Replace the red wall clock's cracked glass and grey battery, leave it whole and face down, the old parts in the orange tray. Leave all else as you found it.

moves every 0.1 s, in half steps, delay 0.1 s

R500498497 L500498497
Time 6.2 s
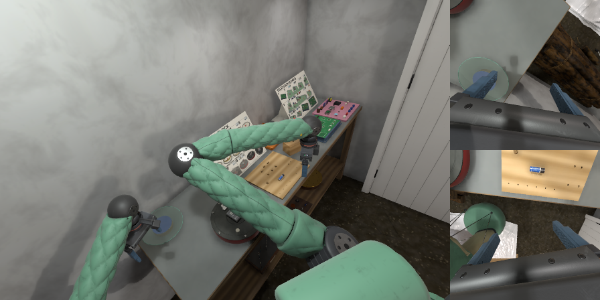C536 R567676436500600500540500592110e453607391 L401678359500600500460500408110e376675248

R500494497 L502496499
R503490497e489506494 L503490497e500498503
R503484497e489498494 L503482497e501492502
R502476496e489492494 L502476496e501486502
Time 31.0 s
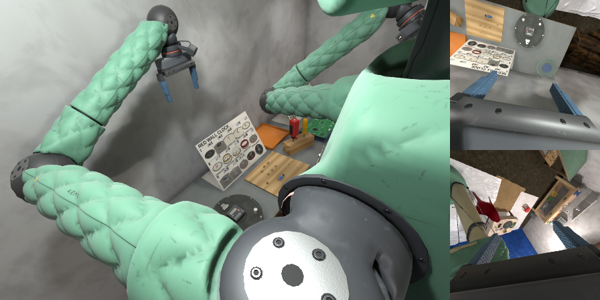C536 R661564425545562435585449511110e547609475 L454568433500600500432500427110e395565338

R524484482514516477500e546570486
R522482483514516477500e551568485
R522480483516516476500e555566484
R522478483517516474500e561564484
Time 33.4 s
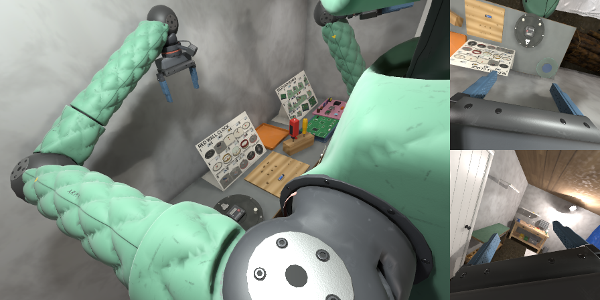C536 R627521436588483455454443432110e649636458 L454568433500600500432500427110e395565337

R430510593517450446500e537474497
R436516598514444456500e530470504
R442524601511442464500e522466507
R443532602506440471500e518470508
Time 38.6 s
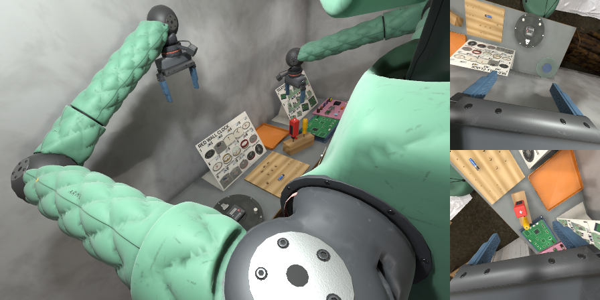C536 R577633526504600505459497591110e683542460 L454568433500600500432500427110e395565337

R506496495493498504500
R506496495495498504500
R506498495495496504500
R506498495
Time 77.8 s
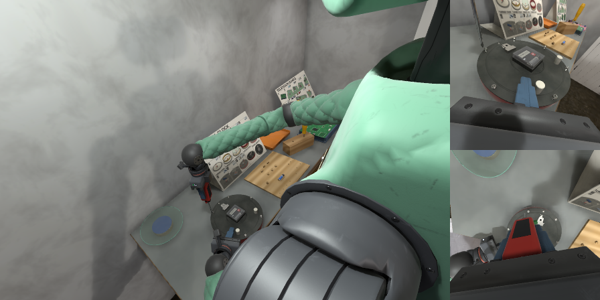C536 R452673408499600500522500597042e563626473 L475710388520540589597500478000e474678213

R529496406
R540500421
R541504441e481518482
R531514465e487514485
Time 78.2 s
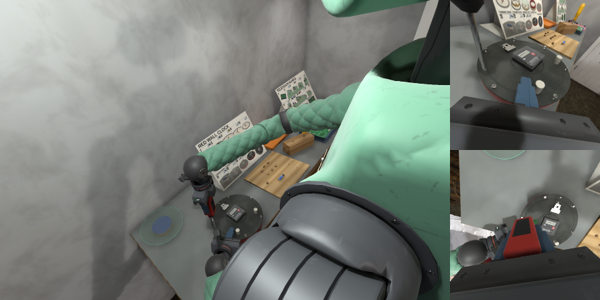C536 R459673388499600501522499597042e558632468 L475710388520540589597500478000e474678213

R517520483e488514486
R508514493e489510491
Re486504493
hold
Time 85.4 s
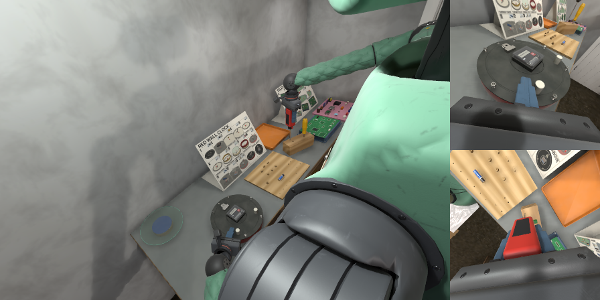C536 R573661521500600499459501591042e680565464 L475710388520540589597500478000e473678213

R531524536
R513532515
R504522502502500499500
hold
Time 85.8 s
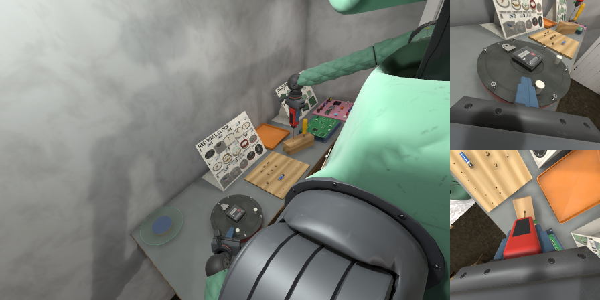C536 R577667526500600500457500590042e680566464 L475710388520540589597500478000e473678213

hold
R503500500
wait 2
R503500500
hold
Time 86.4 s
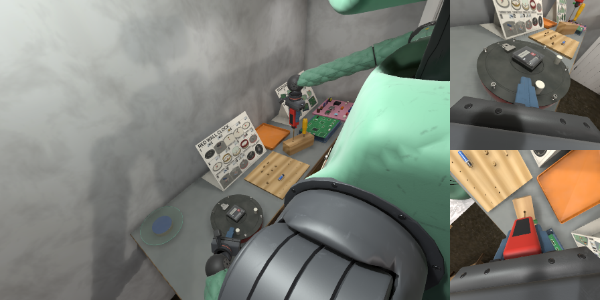C536 R577667526500600500457500590042e680566464 L475710388520540589597500478000e473678213

R503500500
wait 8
R504498499
hold
hold
hold
R503510500498500501500
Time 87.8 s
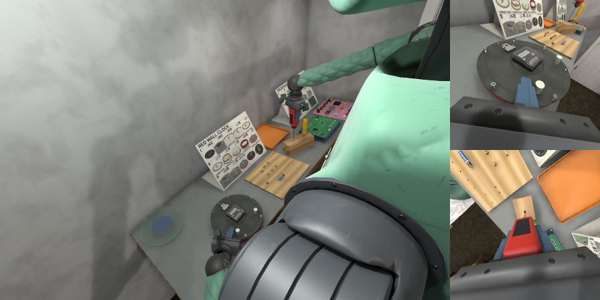C536 R577667526500600500457500590042e680566464 L475710388520540589597500478000e473678213

R502520499
R502526499
R503530500
R503540500
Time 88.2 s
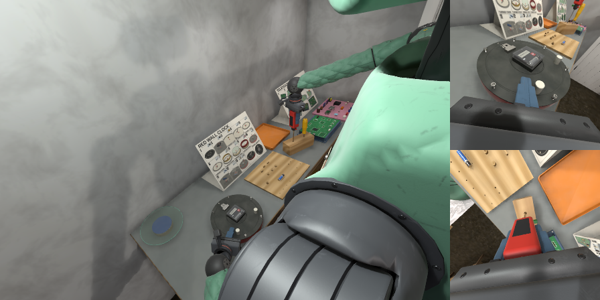C536 R577671525500600499457501590042e679567465 L475710388520540589597500478000e473678213

R503550500
R503546500
R503534500e475522517
R503526500
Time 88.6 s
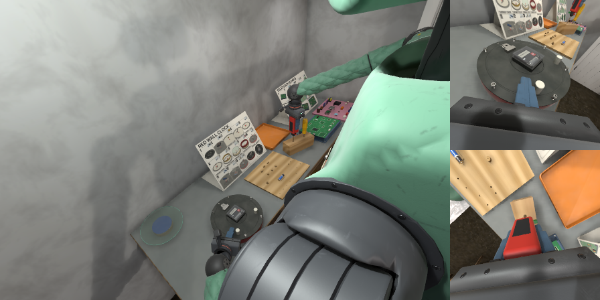C536 R577682525499600499457500590042e676571466 L475710388520540589597500478000e473678213

R502518499
hold
R503502500
hold
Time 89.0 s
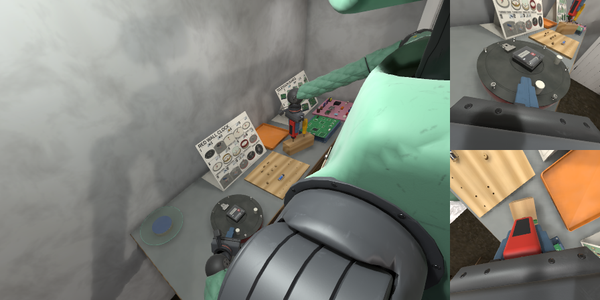C536 R577685525499600499457500590042e675572467 L475710388520540589597500478000e473678213

hold
R503500500500500500530
hold
hold
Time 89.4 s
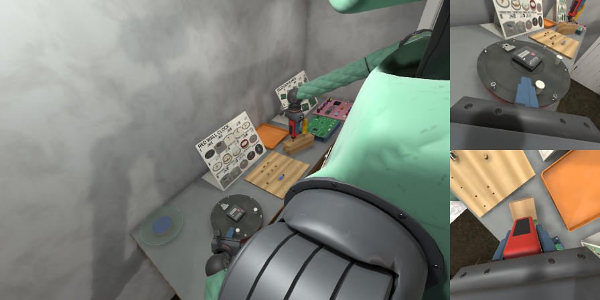C536 R577685525500600499457500590067e675572467 L475710388520540589597500478000e473678213

hold
R503496500
R503464500
R503428500
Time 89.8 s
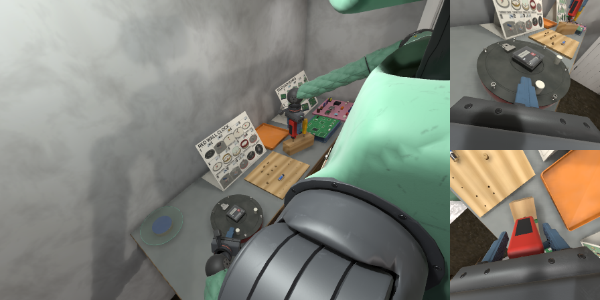C536 R577681525500600499457500590072e676571466 L475710388520540589597500478000e473678213

R500408497
R494404487500504500510
R466426455500514500500
R442450424500524500500
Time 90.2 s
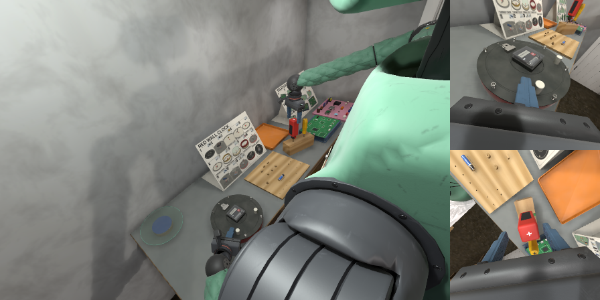C536 R573662521499600500461500592082e680565464 L475710388520540589597500478000e473678213

R429468408498526501500
R423472402498528501500
R425474404500528500500
R425476401498528501500
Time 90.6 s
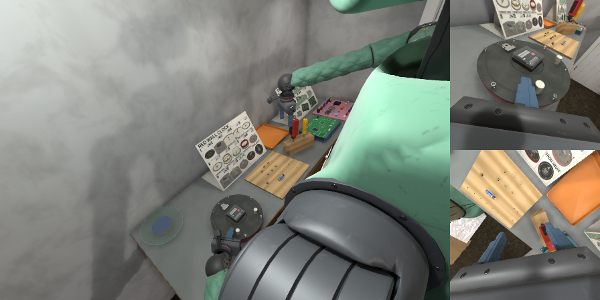C536 R558656503499600500479500598082e678567466 L475710388521540589597500478000e473678213

R422478398498530501500e438544538
R423488400497528500500e426548543
R421498399499528498500
R422508398500530500500
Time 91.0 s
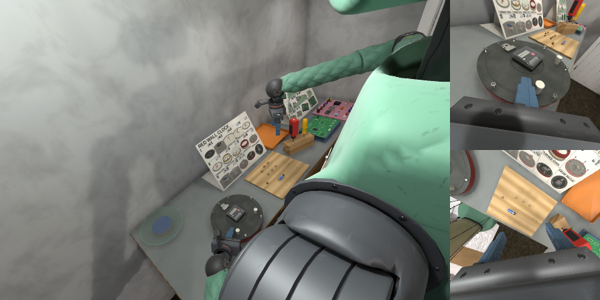C536 R540652481499600500501500600082e669574472 L475710388520540589597500478000e473678213

R423520400498530501500
R425530401498528501500
R427540404500526500500
R427548404500526500500e379582525
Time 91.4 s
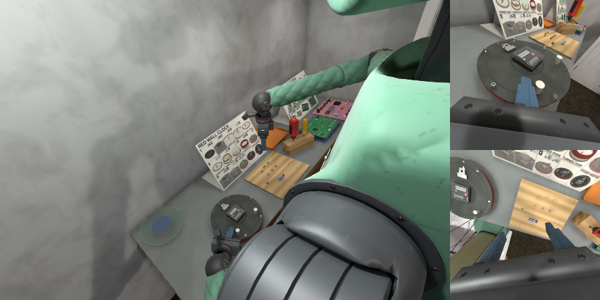C536 R522657459500600500523500597082e651587479 L475710388520540589597500478000e473678213

R433556410498526501500e381578516
R431562411498526501500
R434568412498526501500
R437570415501524502500
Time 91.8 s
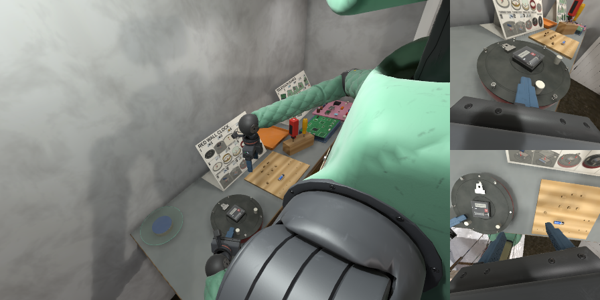C536 R506669439500600500542500591082e629604483 L475710388520540589597500478000e473678213

R438574416501524502500
R438572419500522500500
R438572416498522501500e390582465
R442568421498522501500
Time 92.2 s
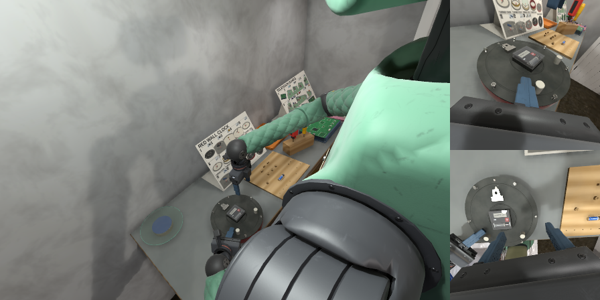C536 R489688418500600500559500580082e603627477 L475710388520540589597500478000e473678213

R452554438501518502500
R465544451501514502500
R482522473498508501500
hold
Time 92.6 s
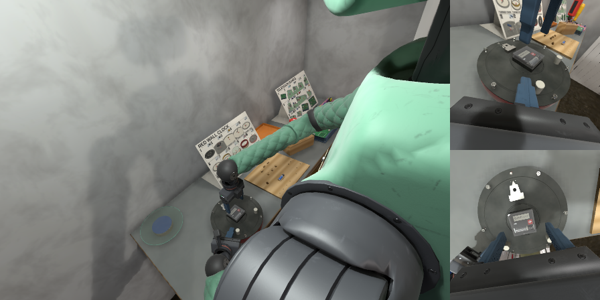C536 R481697408500600500568500574082e593636471 L475710388521540589597500478000e473678213

hold
R504500502501500502500
hold
hold
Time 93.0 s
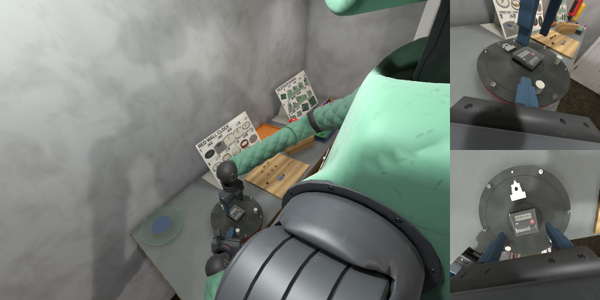C536 R481697407499600501568500573082e592638470 L475710388520540589597500478000e474678213

hold
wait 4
R503522500
R502542499499500498500
R502548499
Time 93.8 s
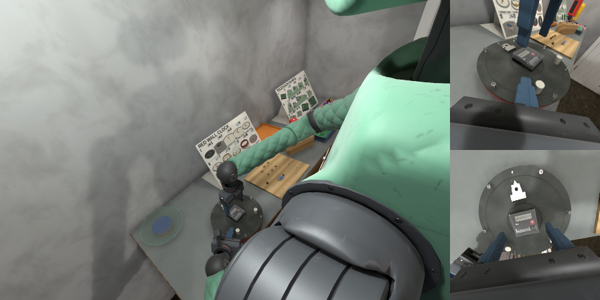C536 R481699407499600500568500573082e592638470 L475710388520540589597500478000e473678213

R501542502
R504532502e483510493
R503522500e483506496
R503510500
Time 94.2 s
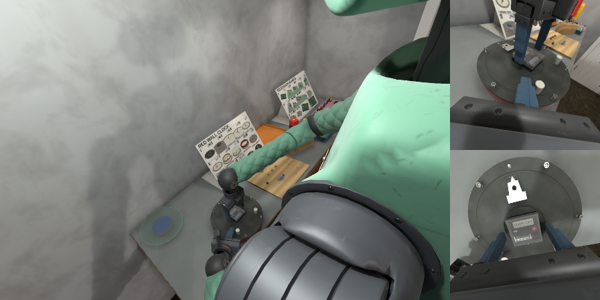C536 R481708407500600500568500573082e592641468 L475710388520540589597500478000e473678213

hold
hold
R503500500500500500460
R501500502500500500460
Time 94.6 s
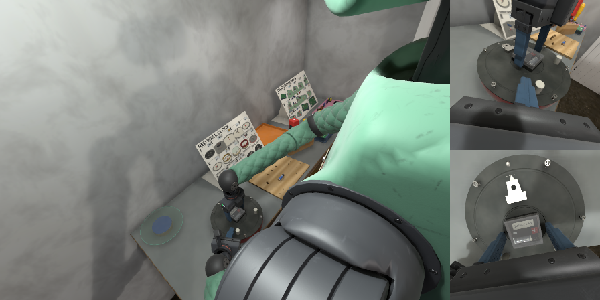C536 R481709407500600500568500573082e592641468 L475710388520540589597500478000e473678213

R501500502500500500460
R501500502500500500490
R501496502500500500490
R501490502500500500490
R501478502
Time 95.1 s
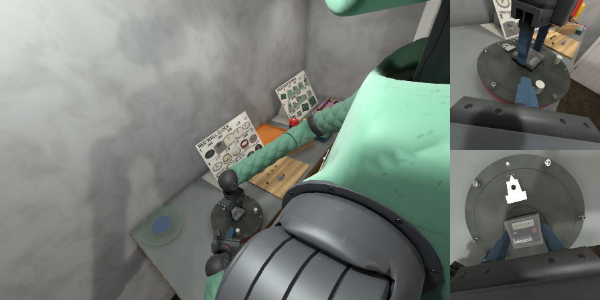C536 R480709407501600500568500573062e592641468 L475710388520540589597500478000e473678213

R503468500
R504462499
R503464500
R503474500
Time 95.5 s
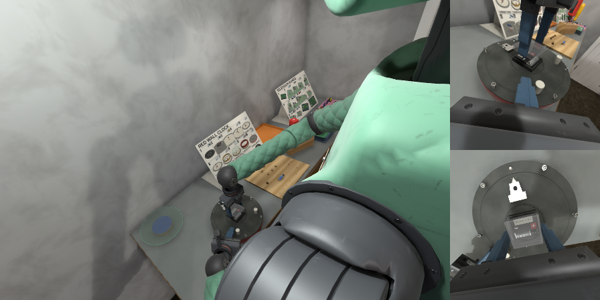C536 R481703407501600500568500573062e592640469 L475710388520540589597500478000e473678213

hold
hold
hold
R502498536
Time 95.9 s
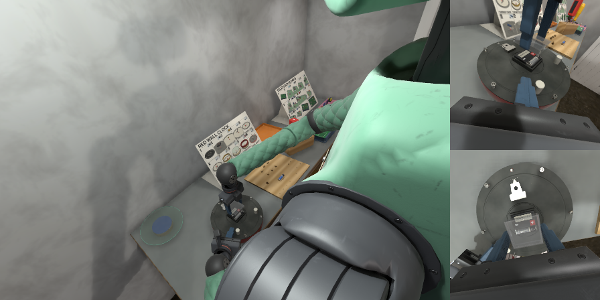C536 R481699407501600500568500573062e591639470 L475710388520540589597500478000e473678213

R503498574 L506516498
R506500601e521464524 L506500498
R508502613500502503500e524462524 L505480493
R507498621e523464520 L497466466
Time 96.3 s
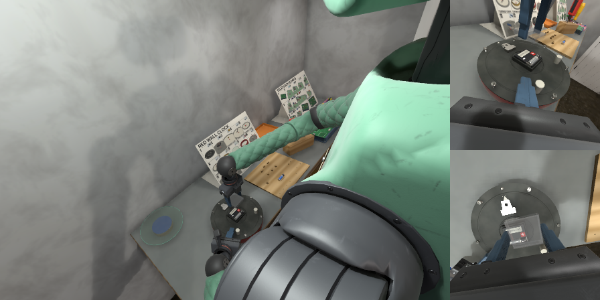C536 R481700424501600500568500573062e599631475 L475710387521541589597500477000e475679213

R509500620e516470515 L492466433
R507512615e506478510 L496478410503498500500
R507526605 L504490410509498498500
R504534565 L514500446515496495500
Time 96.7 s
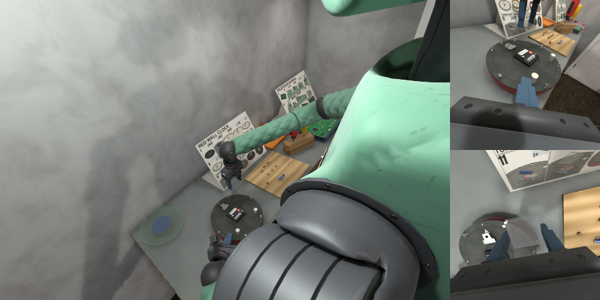C536 R482701450500600499568501573062e607625478 L474704372520541589598500478000e470667196

R503542531502502499500 L523506480520494493500
R502546509 L526510499523494493500
R502544506 L524510500523494493500
R504542505 L524510500523494493500
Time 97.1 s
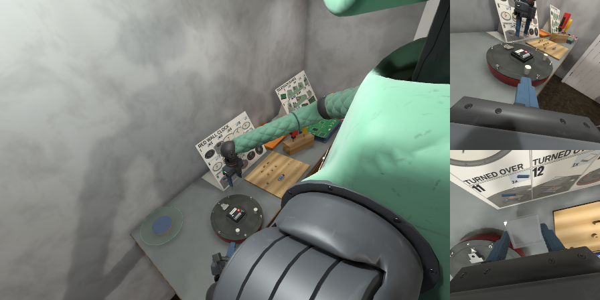C536 R483710457501600500569500572062e606628476 L478705368518526595598498482000e459660194

R503532500 L527514500523492493500e363458558
R502530499 L533516501525492492500e408482561
R504528499 L539514503528494492500e446504557
R504526499 L545518506535492491500
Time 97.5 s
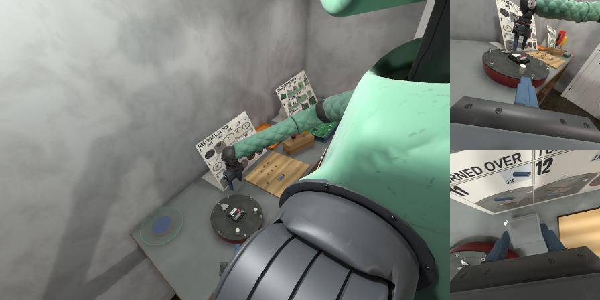C536 R482717457501600500569500572062e605630475 L482708368513509599599495487000e443656201

R504524499 L556526507545490488500
R503516500 L563530506549488486500
L562530504551486485500
L561530503547486491500
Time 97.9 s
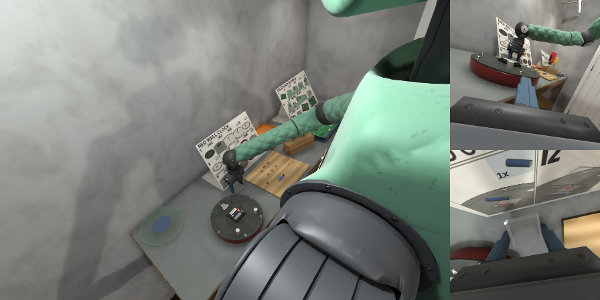C536 R483722457500600500569500572062e605632474 L495714369503473596599488493000e451670217

L561530503542486503500
L565530502538484520500
L566528503530484535500
L560528509525482542500
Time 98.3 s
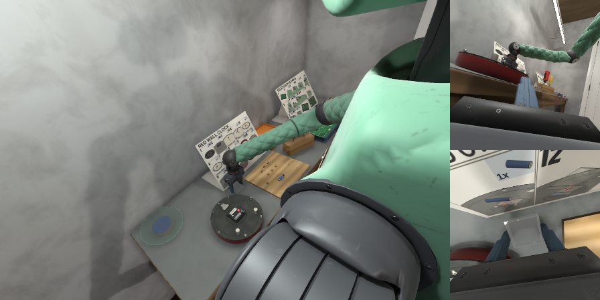C536 R483722457500600500569500572062e605632474 L506720369497447584600493499000e463681228

L554528514525480544500
L534522524528476529500
L510516539533468508500
L491510548534462494500
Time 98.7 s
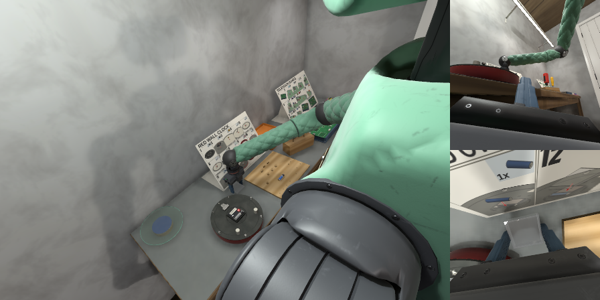C536 R482722457501600500569500572062e605632474 L517726373499427569596518520000e481691246

L482508553535462491500e599532608
L480506547532466491500
L483504538526472491500
L488502523515484493500
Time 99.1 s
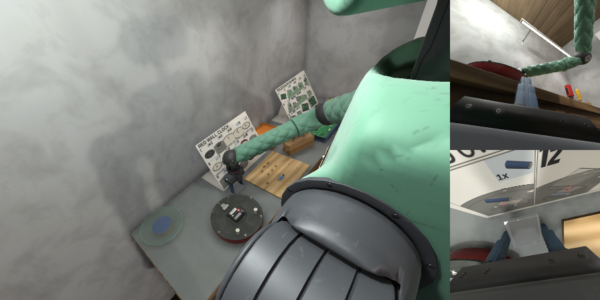C536 R483722457500600500569500572062e604632474 L514728383479414546588504548000e499696267

L495500510
L499500498500498500500
hold
R504500499498500501516
